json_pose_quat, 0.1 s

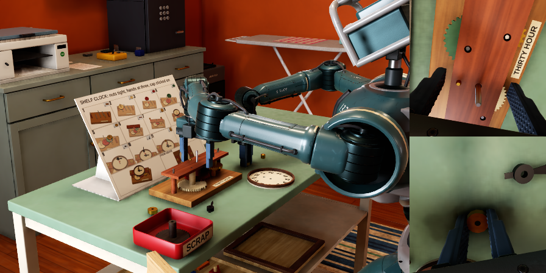R 479 -225 14, -1 0 -100, -11 -99 0, 23. L 537 0 83, 0 0 -100, -99 14 0, 76. Base. Camera -140 1253 604, 44 -85 -30, -89 -46 0
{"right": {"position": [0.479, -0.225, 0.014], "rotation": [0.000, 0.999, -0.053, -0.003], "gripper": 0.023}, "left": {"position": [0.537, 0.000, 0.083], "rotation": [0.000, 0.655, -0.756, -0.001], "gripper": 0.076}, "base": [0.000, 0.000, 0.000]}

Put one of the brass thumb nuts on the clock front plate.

{"right": {"position": [0.481, -0.222, 0.038], "rotation": [-0.001, 0.999, -0.035, -0.001], "gripper": 0.000}, "left": {"position": [0.537, 0.000, 0.107], "rotation": [0.000, 0.655, -0.755, -0.001]}}
